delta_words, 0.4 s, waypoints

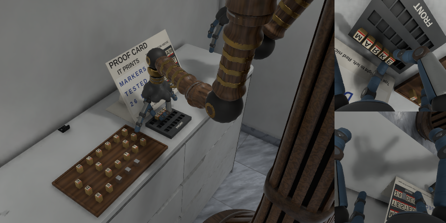R 297 705 1438, 0 100 0, -74 0 -67, 195, tips 0 -110 179, 109 0 179, 0 109 179, -109 0 179. L -37 891 1101, 0 100 0, 81 0 -59, 22, tips 0 22 179, 137 0 165, 0 -20 179, -137 0 165. Camera 1826, 0 62 78, 100 -1 0

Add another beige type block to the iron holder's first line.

R right 0 L up 8 open 2t500500500i508500494m500498500r492500494
